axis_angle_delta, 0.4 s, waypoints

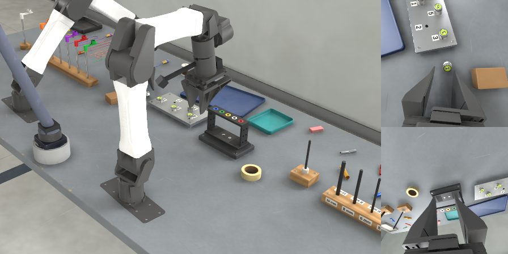R 308 -255 162, 17 0 -99, 1 100 0, 42. L 428 134 25, -16 -62 -77, -94 32 -6, 42. Camera -579 -1245 885, 57 65 -51, 76 -65 3

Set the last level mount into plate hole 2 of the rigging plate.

right position: 0.0 0.0 0.0; rotation: 0.16 0.83 0.54 0.2
left position: -0.4 -0.6 -0.5
